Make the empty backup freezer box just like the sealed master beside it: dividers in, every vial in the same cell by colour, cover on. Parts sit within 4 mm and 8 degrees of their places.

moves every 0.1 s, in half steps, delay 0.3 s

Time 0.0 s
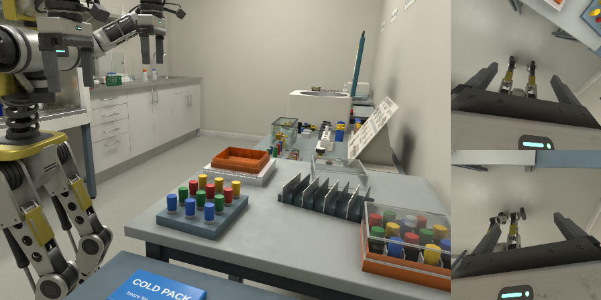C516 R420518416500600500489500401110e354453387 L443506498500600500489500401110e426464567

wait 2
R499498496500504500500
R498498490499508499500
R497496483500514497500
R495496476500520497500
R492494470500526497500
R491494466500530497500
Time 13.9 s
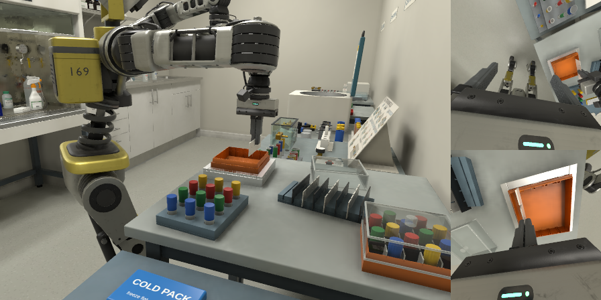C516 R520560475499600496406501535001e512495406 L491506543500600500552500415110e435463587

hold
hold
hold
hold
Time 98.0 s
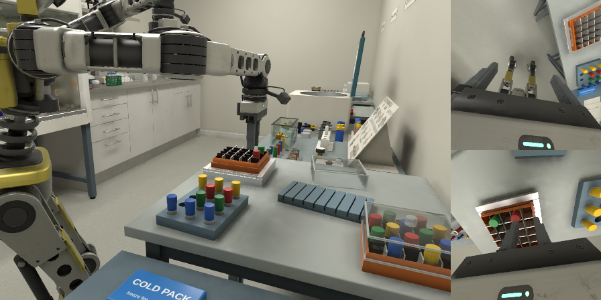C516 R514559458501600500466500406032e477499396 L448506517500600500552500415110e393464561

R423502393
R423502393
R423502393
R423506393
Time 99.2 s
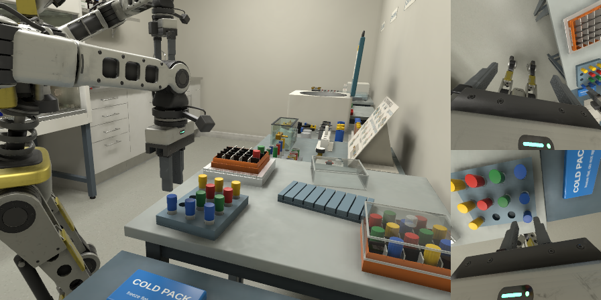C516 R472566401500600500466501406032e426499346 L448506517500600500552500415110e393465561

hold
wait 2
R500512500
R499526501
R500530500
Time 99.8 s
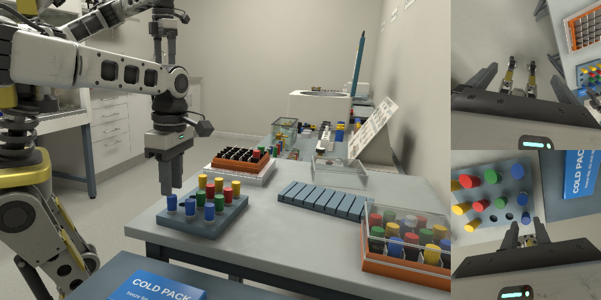C516 R472567401500600500466500406032e426499346 L448506517500600500552500415110e393465561

R500524500
R500514500
hold
hold
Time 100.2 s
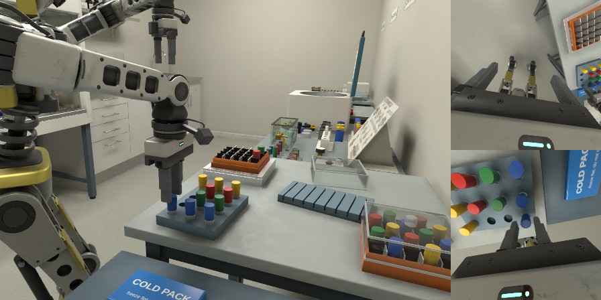C516 R472572401500600500466500406032e428499347 L448506517500600500552500415110e393465561

R500500500500500500484
hold
hold
hold
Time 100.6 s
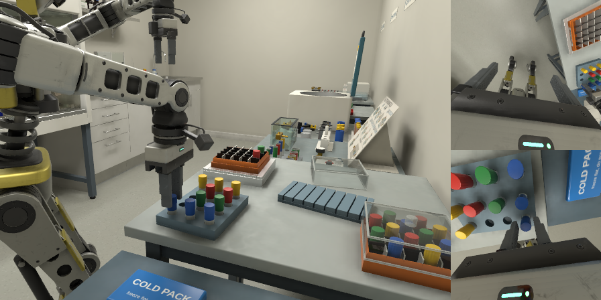C516 R472573401500600500466500406020e428499347 L448506517500600500552500415110e393465561

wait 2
R500474500
R499442501
R503410506e491508497
R510396518e516510504
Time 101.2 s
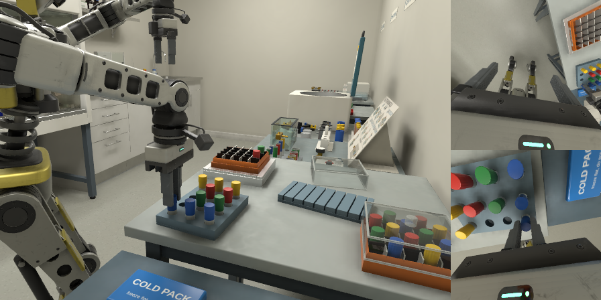C516 R472571401500600500466500406020e427499347 L448506517500600500552500415110e393465561

R531424555e568504527
R551464591
R563488611
R562498615
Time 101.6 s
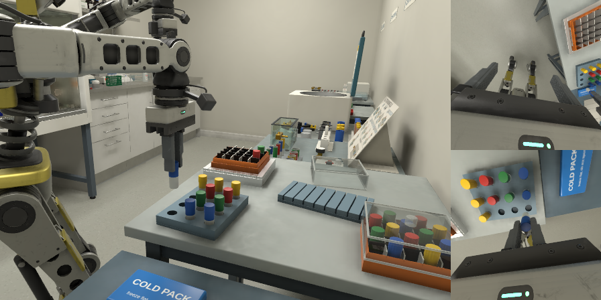C516 R475552407500600500466500406020e432500348 L448506517500600500552500415110e393465561

R563500613
R563500613
R563502613e577492605
R563502613
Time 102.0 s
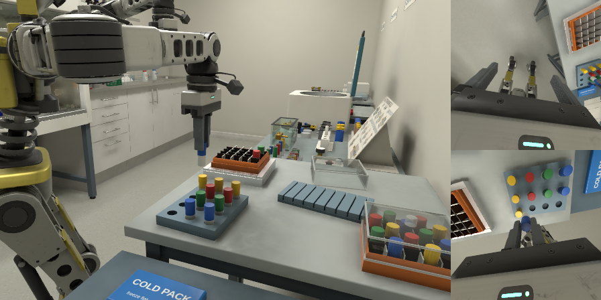C516 R489550431500600500466499406020e459498366 L448506517500600500552500415110e393464561

R564500615
R564500612
R564500612
R563502611
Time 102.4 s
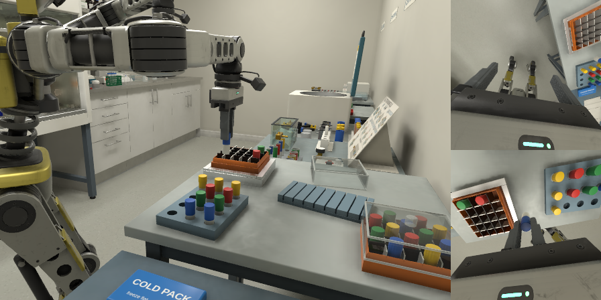C516 R503550456499600500466499406020e474497390 L448506517500600500552500415110e393464561

R557504599
R550504584
R536504557
R523506534
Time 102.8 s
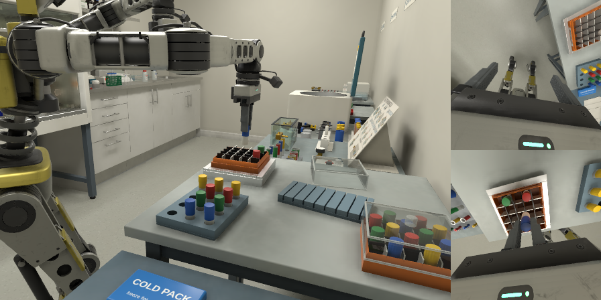C516 R517551482499600500466499406020e480498418 L448506517500600500552500415110e393464561

R514506514
hold
hold
hold
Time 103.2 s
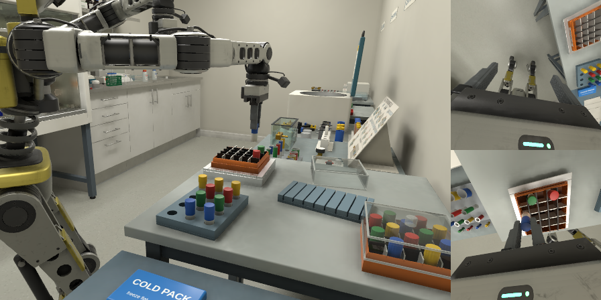C516 R522552489500600500466500406020e478498431 L448506517500600500552500415110e393464561

hold
R501518501
R501536501
R500542500
R501536499
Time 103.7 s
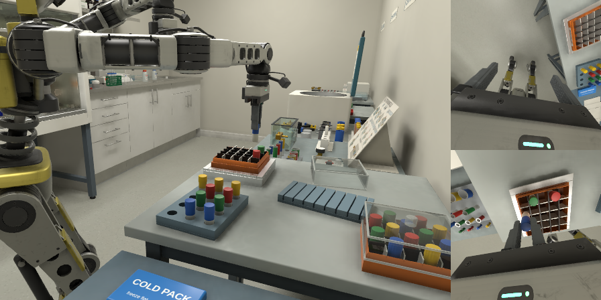C516 R522554489500600500466500406020e478499431 L448506517500600500552500415110e393464561

R501538499
R500538500
R500532500
R500520500
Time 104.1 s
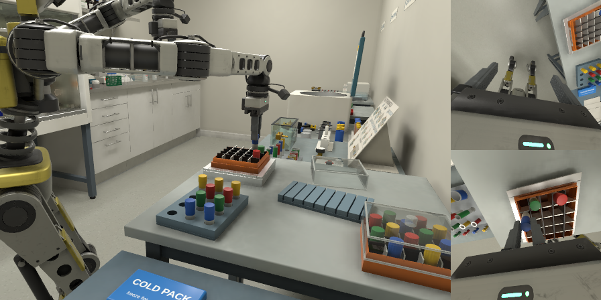C516 R522562489500600500466500406020e478503432 L448506517500600500552500415110e393464561

R500510500
R500504500500500500512
hold
hold
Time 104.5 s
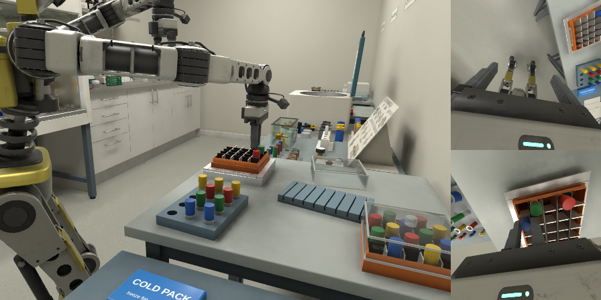C516 R522567489500600500466500406021e478505432 L448506517500600500552500415110e393464561

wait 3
R497472497
R491450486
R475456457
R456478427
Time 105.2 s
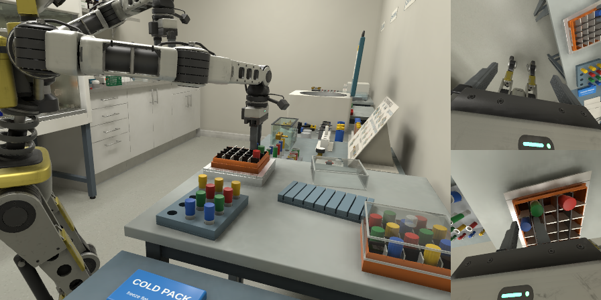C516 R522567489500600500466500406032e478504431 L448506517500600500552500415110e393464561

R443490406e501488376
R434496395e489488373
R431500390
R430502388
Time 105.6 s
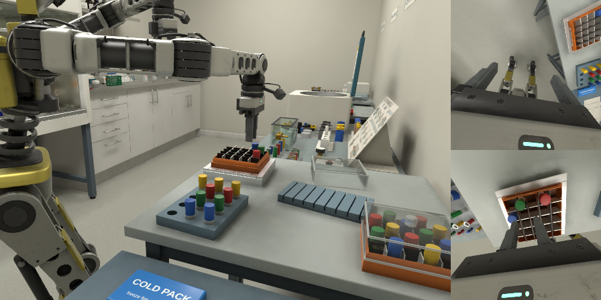C516 R515559477501600500466500406032e479501411 L448506517500600500552500415110e393465561

R430504388
R431508390
R437518401
R448528416
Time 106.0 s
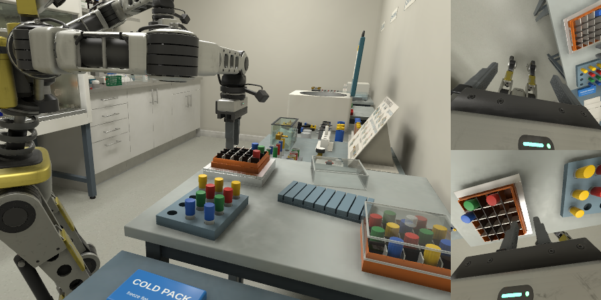C516 R498559450501600500466501406032e471500383 L448506517500600500552500415110e393465561

R465532441
R481530471
R493520490
R500508497
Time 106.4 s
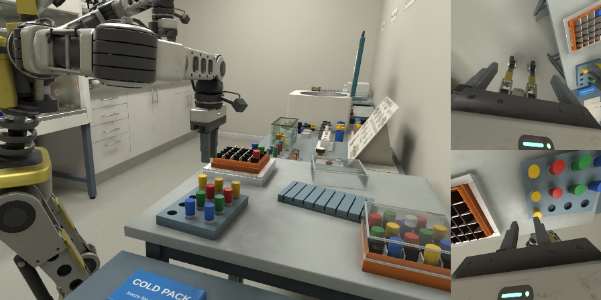C516 R486564432501600501466501406032e459501366 L448506517500600500552500415110e393465561

R501502499
hold
hold
hold
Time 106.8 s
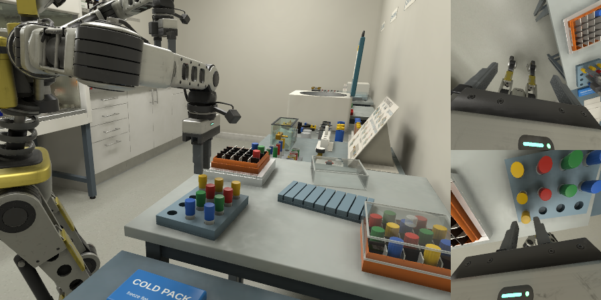C516 R485566431500600500466500406032e458501365 L448506517500600500552500415110e393464561

R500502500
R500514500
R500526500
R500528500
R500524500
R500516500
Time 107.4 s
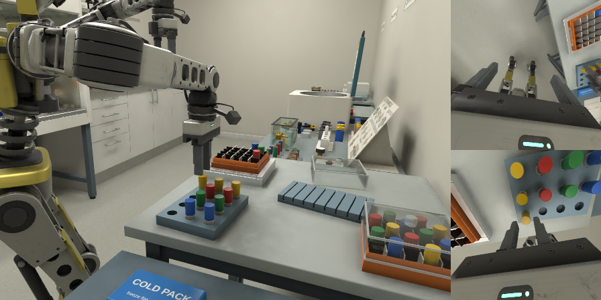C516 R485569431500600500466500406032e458502365 L448506517500600500552500415110e393464561

hold
hold
R501500501500500500484
hold
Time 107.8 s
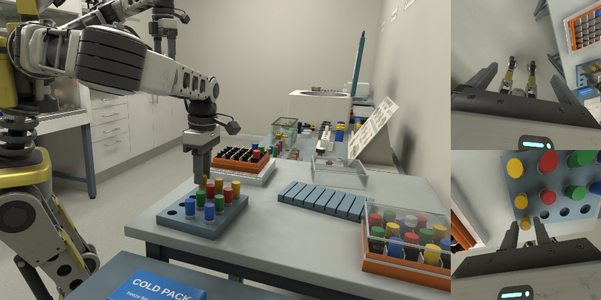C516 R485573431500600500466500406032e458503366 L448506517500600500552500415110e393464561

hold
hold
hold
hold
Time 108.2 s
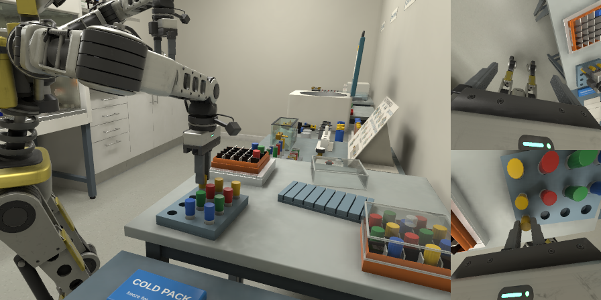C516 R485573431500600500466500406020e459503366 L448506517500600500552500415110e393464561

R500474500
R500442500
R501412504
R510400515
R532426547e540482545 Le500500500
R557462582e564484581
